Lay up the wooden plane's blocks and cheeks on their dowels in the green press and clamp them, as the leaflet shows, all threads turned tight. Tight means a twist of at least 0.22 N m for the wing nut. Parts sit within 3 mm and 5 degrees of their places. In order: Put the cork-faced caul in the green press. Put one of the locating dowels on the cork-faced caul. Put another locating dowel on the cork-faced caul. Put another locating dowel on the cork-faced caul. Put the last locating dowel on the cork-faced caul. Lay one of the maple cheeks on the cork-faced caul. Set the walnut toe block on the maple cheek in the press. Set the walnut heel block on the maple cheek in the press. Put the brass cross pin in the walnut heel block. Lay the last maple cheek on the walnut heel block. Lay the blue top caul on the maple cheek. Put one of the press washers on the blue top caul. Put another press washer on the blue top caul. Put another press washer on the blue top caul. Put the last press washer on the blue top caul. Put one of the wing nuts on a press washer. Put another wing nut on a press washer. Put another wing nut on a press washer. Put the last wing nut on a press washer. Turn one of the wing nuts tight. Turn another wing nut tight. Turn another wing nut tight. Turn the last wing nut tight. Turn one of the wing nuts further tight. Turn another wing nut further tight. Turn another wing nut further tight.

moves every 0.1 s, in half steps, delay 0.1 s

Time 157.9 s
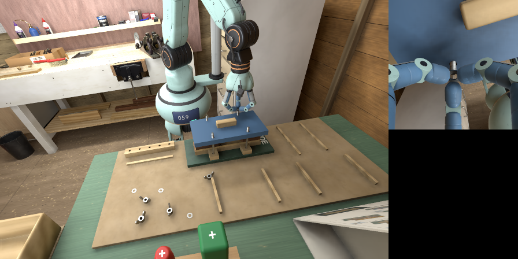C537 R528591393500600500423500564010t500487632i512507632m489506632e487474446

R502506499
R502508499
R500510500
R500512500
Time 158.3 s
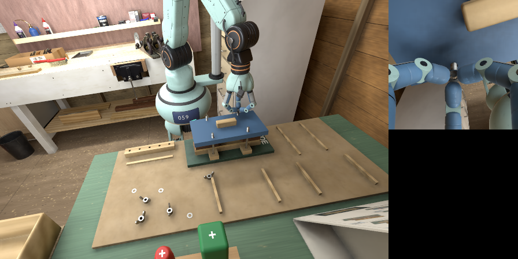C537 R528592393500600500423500564010t500487632i512507632m489506632e487474445

R499514498
R499516498
R500516500
R500512500
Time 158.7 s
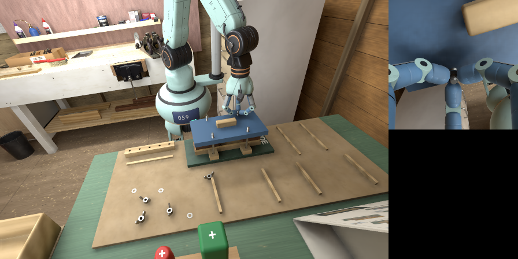C537 R528596393500600500423500564010t500487632i512507632m489506632e489475444

hold
hold
hold
Rt500501499i498499499m502499498
Rt500501500i499500500m501500500
